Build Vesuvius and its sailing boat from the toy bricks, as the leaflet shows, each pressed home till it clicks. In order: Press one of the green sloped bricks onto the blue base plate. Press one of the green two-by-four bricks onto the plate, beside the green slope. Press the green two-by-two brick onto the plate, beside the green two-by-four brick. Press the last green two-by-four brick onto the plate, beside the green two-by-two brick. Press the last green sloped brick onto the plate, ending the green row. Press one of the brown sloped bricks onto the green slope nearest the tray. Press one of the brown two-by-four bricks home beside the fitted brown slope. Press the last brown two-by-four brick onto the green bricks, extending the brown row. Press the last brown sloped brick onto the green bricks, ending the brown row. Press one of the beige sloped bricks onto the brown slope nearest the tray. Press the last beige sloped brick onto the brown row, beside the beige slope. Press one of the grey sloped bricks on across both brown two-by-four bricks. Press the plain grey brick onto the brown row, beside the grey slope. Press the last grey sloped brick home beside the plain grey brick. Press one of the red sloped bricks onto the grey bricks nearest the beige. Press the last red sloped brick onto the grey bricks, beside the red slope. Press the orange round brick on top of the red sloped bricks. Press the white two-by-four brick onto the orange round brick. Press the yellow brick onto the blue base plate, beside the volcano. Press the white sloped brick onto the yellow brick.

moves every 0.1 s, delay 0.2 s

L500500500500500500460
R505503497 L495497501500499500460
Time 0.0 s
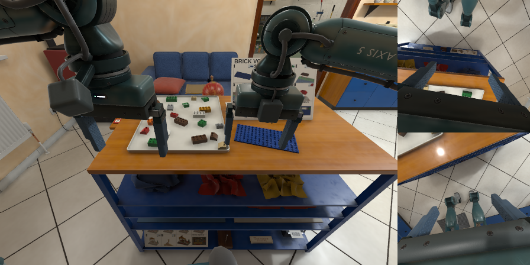C538 R531561321499600501599501488110e599519289 L470551304500600501401500511110e397508292 E507538

R514508493499501500500 L487491503500498500460
R527515487499502500500 L472496507500496500460
R539522481499503500500 L457509511500493500460
R549528476498504500500 L446522513500490500466
R557533472497506500500 L442529513500487501500e463532465
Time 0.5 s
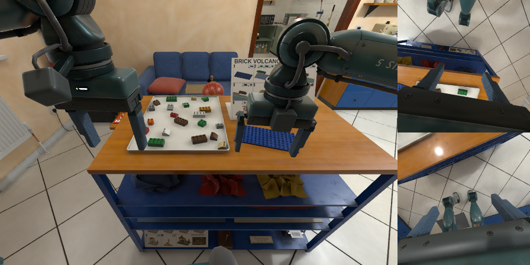C538 R541567316499600500599501485110e609524283 L459550307501600501400501505071e388513286 E507538

R561535470496507500500 L441532511500485501500
R562534469495507500500e537519442 L441531508500484501500
R561534470495508500500 L439531505499484501500
R561534470495509499500 L438530502500484501500
R562535469495509499500 L437529497500484501500
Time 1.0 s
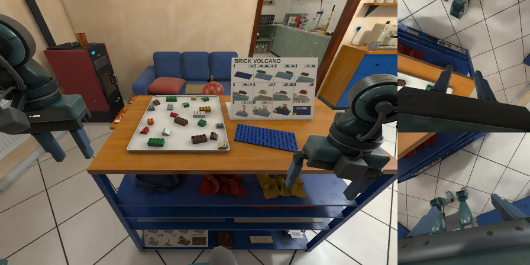C538 R573584301498600493596500473110e630535255 L428565312501600500402501479046e372531266 E507538

R562535469495509499500 L437527493500484501500
R560536469495509499500 L439524492500486501500
R558538468494510498500 L442521492500488501500
R553542465494510498500 L449515493500491501500
R548546463494510498500 L457508495500493501500
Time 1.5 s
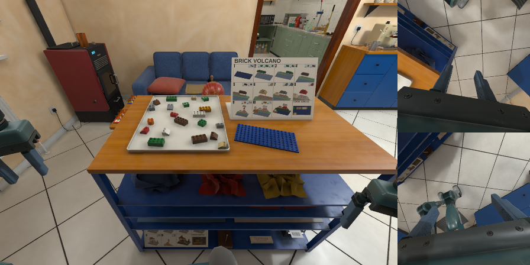C538 R602601287497599486591497459110e636541229 L400578309501600500410500456046e367543247 E507538

R540551460494511498500 L467502497500496501500e501508488
R530555458495510498500 L477498499500498501500e501507496
R517559456495510497500 L486497500e500502497
R505560456495510497500 Le500500499
R492560457495510497500 L499500500500500500500
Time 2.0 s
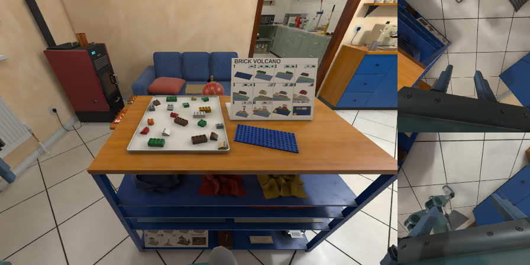C538 R623632264497597475581488442110e635541213 L381581307500600500414500448046e367549237 E507538

R482560457495510498500
R474558459495509498500
R468556461495508497500
R464555462495508497500e497531547
R463554463496508497500
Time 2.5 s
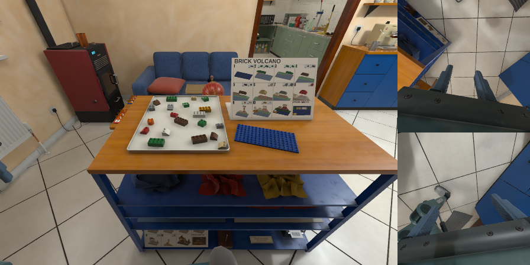C538 R614663242496594466569478431110e636548225 L381581307500600500414500448046e367549237 E507538

R464553464497507498500e486546537
R463552464497507498500e482553518
R466547468497506498500e480551508
R470542471498505498500
R475535476498503499500
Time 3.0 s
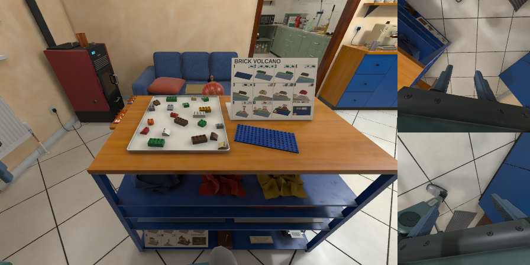C538 R597689225496592461560471425110e630567241 L381581307500600500414500448046e367549237 E507538

R480529481499502499500
R486521487499502499500
R490515490
R494508495
R497503498
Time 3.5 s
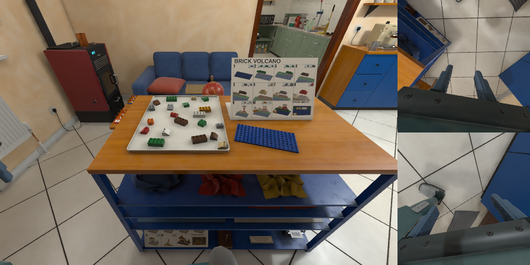C538 R585705214495591458555467423110e619587242 L381581307500600500414500448046e367549237 E507538

hold
hold
hold
B502501496
B508503486
B516506472
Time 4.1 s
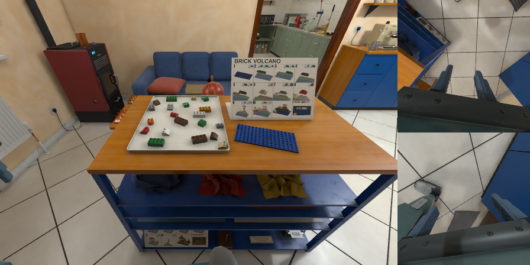C538 R584706214495591458555467423110e618588242 L381581307500600500414500448046e367549237 E507538

B523509457
B530512445
B536513436
B540514428
B542514424
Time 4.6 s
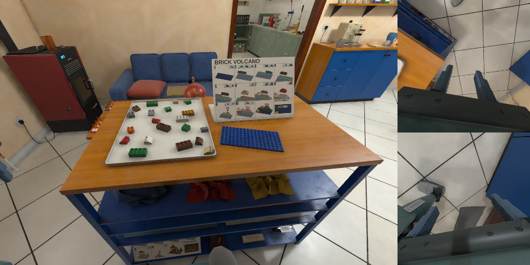C538 R584706214495591458555467423110e618588242 L381581307500600500414500448046e367549237 E507538

B543515423
B542515425
B539514430
B535512436
B529510447
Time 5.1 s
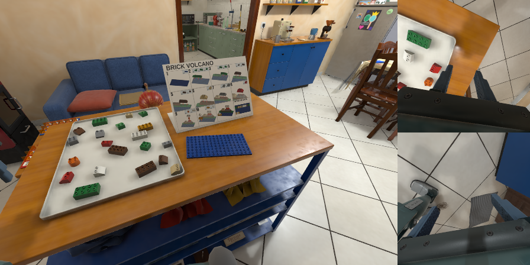C538 R585706213495591458555467423110e618588243 L381581307500600500414500448046e368549231 E507538

L501499499 B522508459
B514506473
B507503487
hold
hold
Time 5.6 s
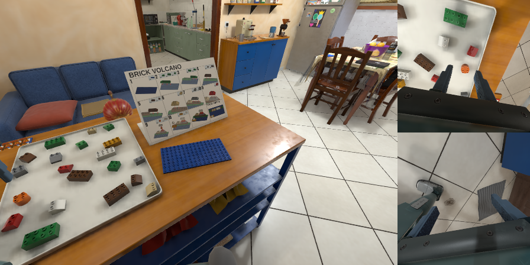C538 R584706213495591458555467423110e618588242 L381581307500600500414500448046e367549237 E507538

L500500500
hold
hold
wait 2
R500504500e500504500 L500504500e500504500
R500511500e500511500 L500511500e500511500
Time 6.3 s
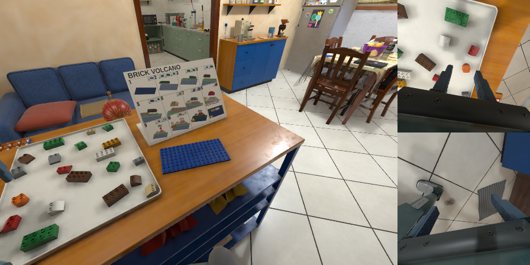C538 R584706213495591458555467423110e618588242 L381581307500600500414500448046e367549237 E507538

R500516500e500516500 L500516500e500517500
R500515500e501516500 L500516500e500516500
R500510500e501510500 L500510500e500511500
hold
hold
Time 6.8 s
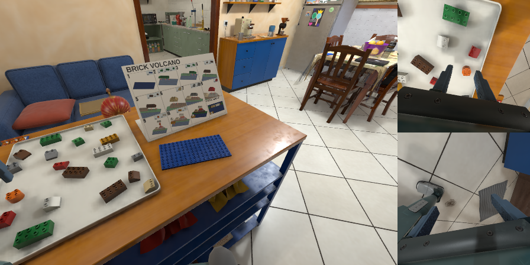C538 R584706213495591458555467423110e618587242 L381581307500600500414500448046e367548237 E507538

hold
hold
E503500
E521501
E550502
E577504
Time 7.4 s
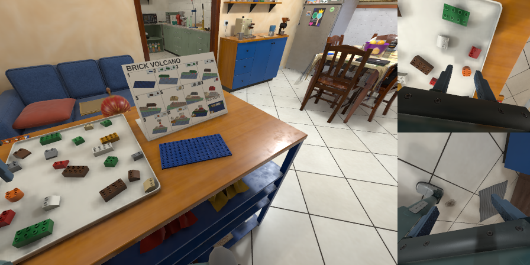C538 R584706212495591458554467422110e618588240 L382581309500600500413500450046e367549239 E508538

E586504
E572504
hold
hold
hold
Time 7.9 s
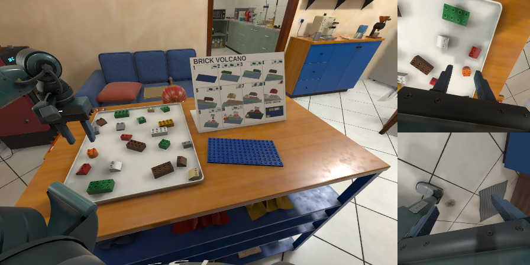C539 R573706183480591463523467408110e615588197 L419580346500600500401500484046e380548286 E529539

hold
hold
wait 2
L502491504
L505484511500499500500
L511485526500496500500
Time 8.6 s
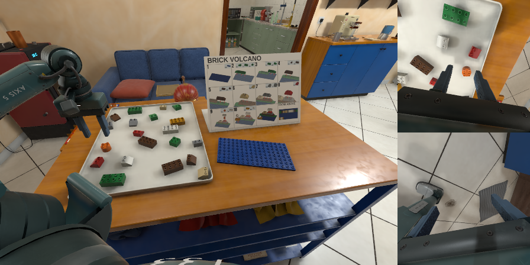C539 R572706182479591463521467408110e614588194 L422580348500600500401500486046e381548289 E530539

L518493541500494500500
L523501552500493500500
L525507556500491500500
L525511557501490500500
L525513558501489501500e540481541
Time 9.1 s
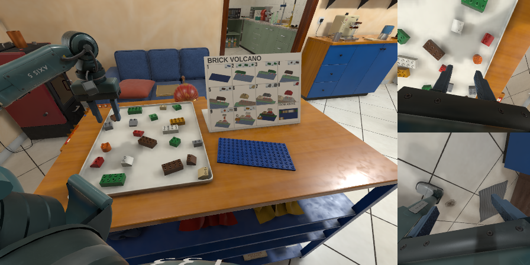C539 R572706182479591463521467408110e614588194 L430576367500600499403500478046e392537308 E530539

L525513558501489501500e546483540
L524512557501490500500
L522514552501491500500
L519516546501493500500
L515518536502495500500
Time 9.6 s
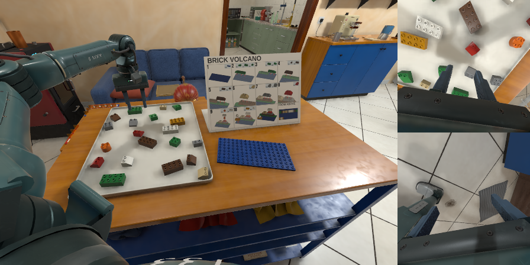C539 R572706182479591463521467408110e614588195 L443582397500600499408500460046e417531329 E530539

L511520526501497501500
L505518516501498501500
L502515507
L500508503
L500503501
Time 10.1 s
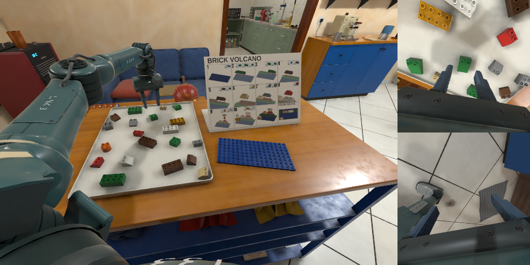C539 R571706182479591463521467408110e614588194 L449591411500600499412499453046e436536337 E530539

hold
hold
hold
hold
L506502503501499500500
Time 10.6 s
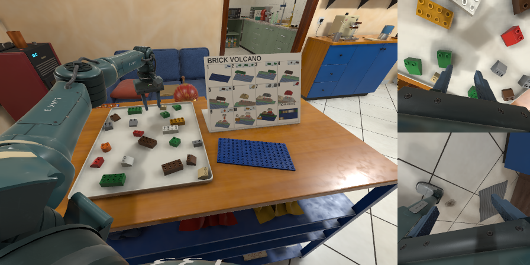C539 R572706182479591463521467408110e614588195 L449592411500600500412500453046e436536337 E530539

L512505506502498501500
L518508509504497503500
L520510511506495504500
L520511511507494504500
L519512511507495503500
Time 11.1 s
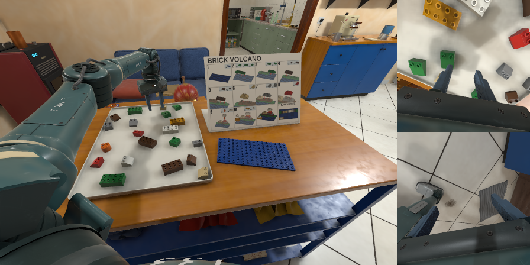C539 R572706182479591463521467408110e614588194 L454594414497600504413499450046e441538338 E530539

L514514508505497502500
L507515504
L502514501
L500510500500500500500
L500505500
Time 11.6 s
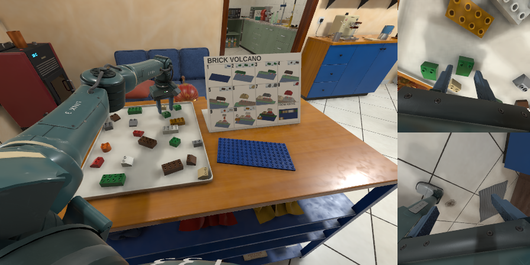C539 R572706182479591463521467408110e614588195 L461601418493599512417500445046e446541339 E530539

hold
hold
hold
L500500500500500500460
L500500500500500500460
L500500500500500500460
